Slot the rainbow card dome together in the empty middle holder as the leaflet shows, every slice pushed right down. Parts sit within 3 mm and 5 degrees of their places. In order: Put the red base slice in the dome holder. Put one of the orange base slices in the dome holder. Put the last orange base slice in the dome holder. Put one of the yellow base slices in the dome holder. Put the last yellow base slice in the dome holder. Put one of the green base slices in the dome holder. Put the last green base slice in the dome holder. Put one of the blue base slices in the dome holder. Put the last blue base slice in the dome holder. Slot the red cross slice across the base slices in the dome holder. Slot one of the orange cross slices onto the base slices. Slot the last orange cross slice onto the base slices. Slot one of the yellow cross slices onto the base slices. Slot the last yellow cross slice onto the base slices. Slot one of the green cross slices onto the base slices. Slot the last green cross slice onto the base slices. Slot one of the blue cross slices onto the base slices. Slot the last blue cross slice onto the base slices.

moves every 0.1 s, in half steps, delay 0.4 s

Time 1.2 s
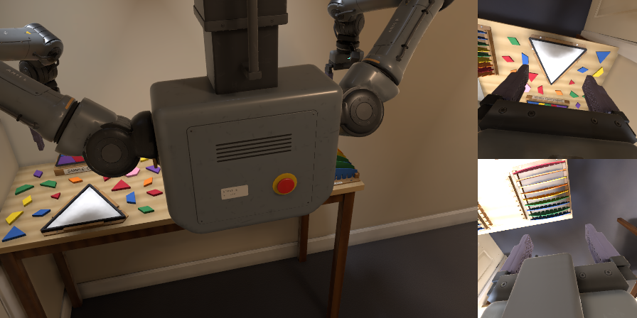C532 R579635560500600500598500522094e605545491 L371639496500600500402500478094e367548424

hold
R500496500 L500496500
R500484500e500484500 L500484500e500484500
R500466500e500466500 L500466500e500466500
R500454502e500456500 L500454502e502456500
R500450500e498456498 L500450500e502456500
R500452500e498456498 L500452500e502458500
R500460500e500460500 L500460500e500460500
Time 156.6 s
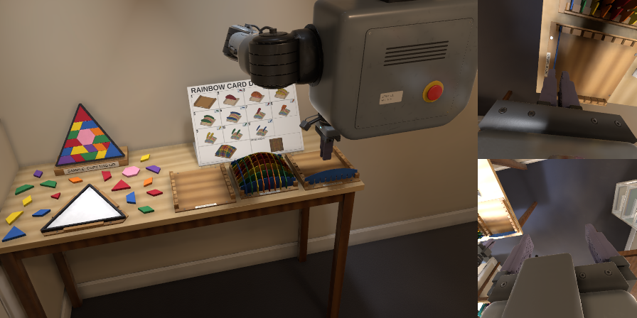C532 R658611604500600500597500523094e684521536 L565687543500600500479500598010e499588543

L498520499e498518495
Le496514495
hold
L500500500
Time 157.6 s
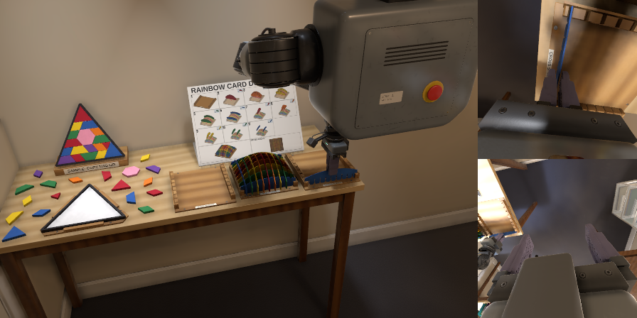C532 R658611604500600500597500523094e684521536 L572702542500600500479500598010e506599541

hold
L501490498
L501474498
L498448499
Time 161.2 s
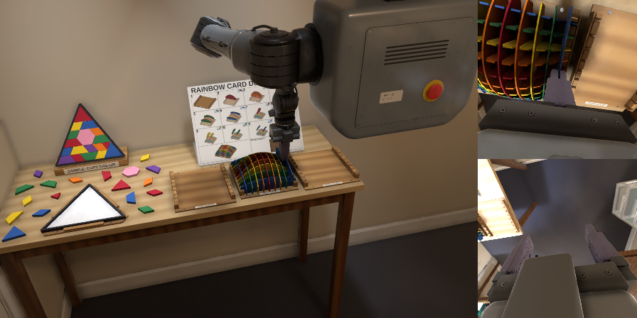C532 R658611604500600500597500523094e685521536 L532695557500600500598500522002e478580537

hold
hold
hold
hold
hold
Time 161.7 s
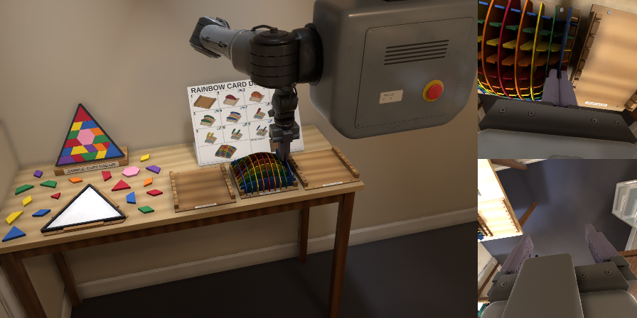C532 R658611604500600500597500523094e685521536 L532695557500600500598500522011e477580536

hold
L500492500500498500500
L500484500500492500503
L500486500500468500500
L500492500500442500500
L500496500500422500500
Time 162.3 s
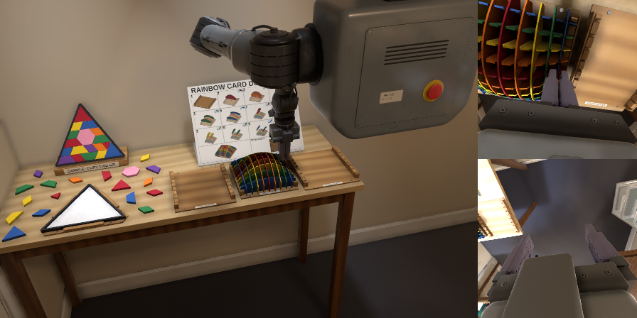C532 R658611604500600500597500523094e685521536 L532695557500600500598500522007e477580537

L500498500500410500500e492518494
L502500501500406500500
L502500501498406499500
L500500500498404499500
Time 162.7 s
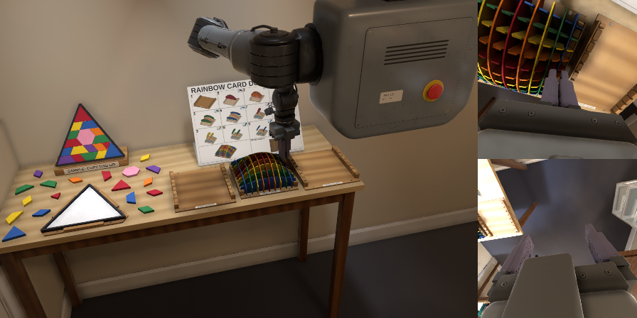C532 R658611604500600500597500523094e685521536 L532692557500600500592500538007e475581535

L500502500499406502500
L502506501499424502500
L502512501500448500500e501512498
L500524500500472500500e503512499
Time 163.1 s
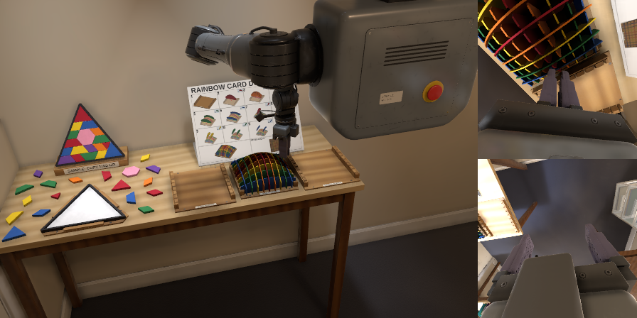C532 R658611604500600500597500523094e685521536 L532692557501600500539500592010e473586533

L500532500
L501526498
L500514500
L500506500
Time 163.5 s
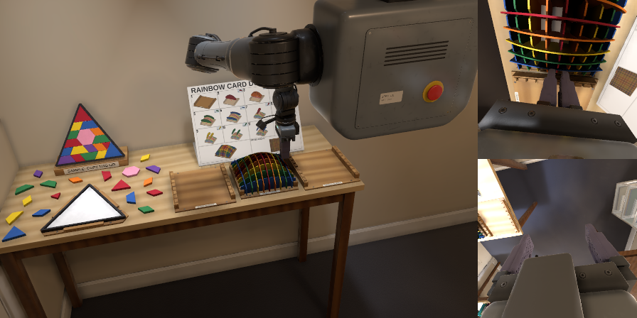C532 R658611604500600500597500523094e685521536 L532693557500600500482500598010e472591532

hold
hold
L500494500
L500482500
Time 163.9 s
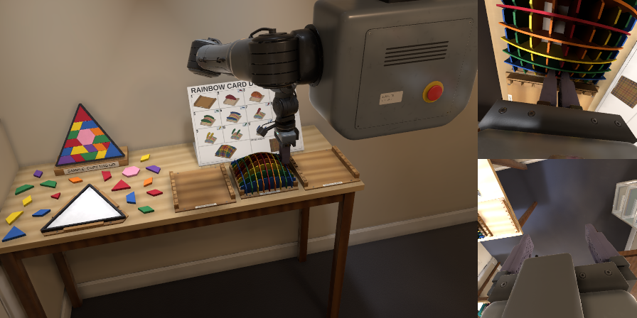C532 R658611604500600500597500523094e685521536 L532699557500600500478500598010e474594532

L500454500
L496430500
L484418496
L465416489500500500540e459438483
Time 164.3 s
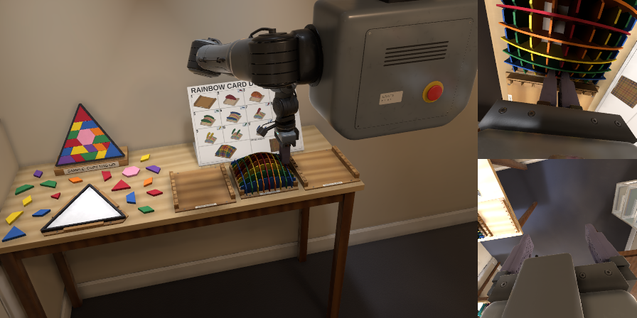C532 R658611604500600500597500523094e685521536 L532698557500600500479500598010e473594532

L431420478500500500540e440420464
L398430467500500500540e415430433
Re499496502 L379446460498500499540e406452408
L370464455497500501540e406474390
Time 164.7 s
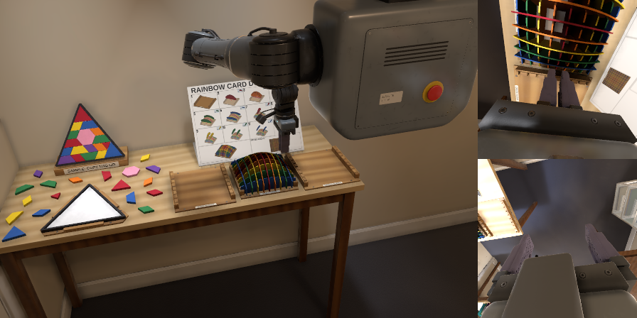C532 R658611604500600500597500523094e685521536 L531684557500600500479500598010e469586531

L367478456499500502540e418486383
L367490456500500500534e434490380
L368498459
L373502459
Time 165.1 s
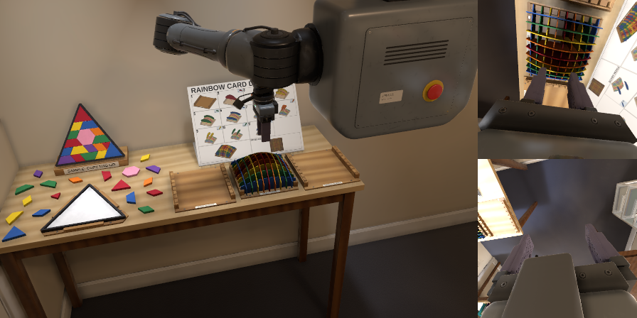C532 R658611604500600500597500523094e685521536 L510669550500600501478500598046e452572517

L390500464
L412500470
L444500482
L472500492
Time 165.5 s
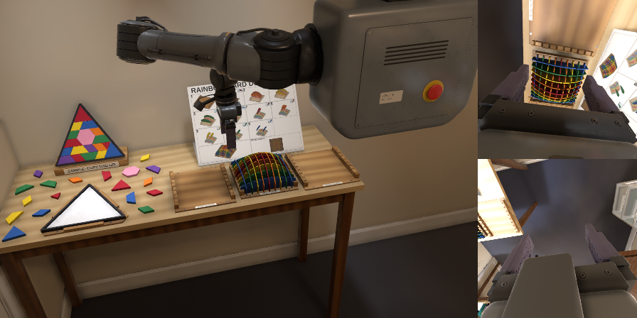C532 R658611604500600500597500523094e685521536 L481666541501600500479500598094e436570490

L491500500
hold
hold
hold
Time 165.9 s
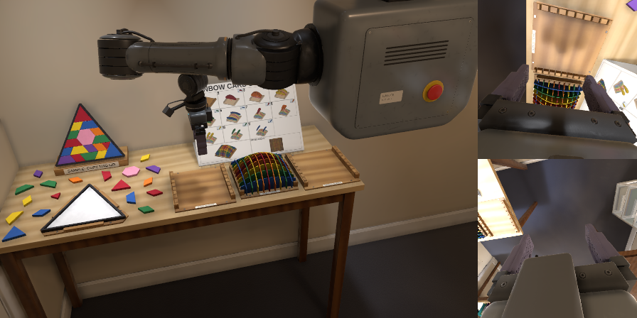C532 R658611604500600500597500523094e685521536 L461666534501600500479500598094e432571472

hold
hold
hold
hold
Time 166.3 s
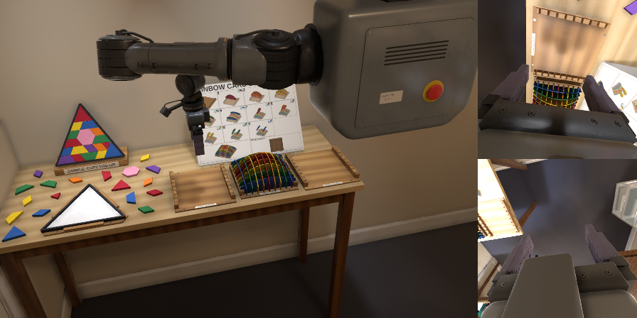C532 R658611604500600500597500523094e685521536 L460666534500600500479500598094e431571472

hold
hold
hold
hold
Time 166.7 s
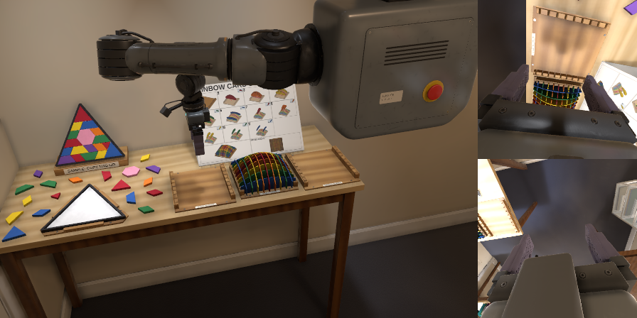C532 R658611604500600500597500523094e685521536 L460666534500600500479500598094e431571472

hold
hold
hold
hold
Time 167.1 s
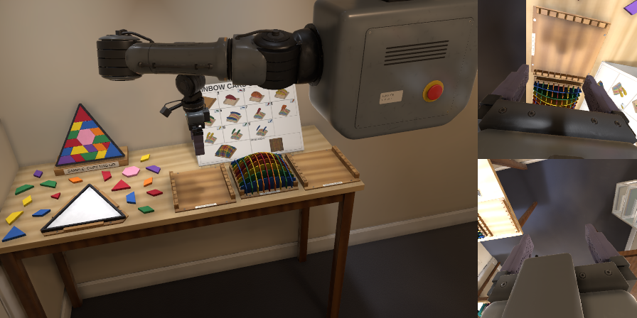C532 R658611604500600500597500523094e685521536 L460666534500600500479500598094e431571472

done
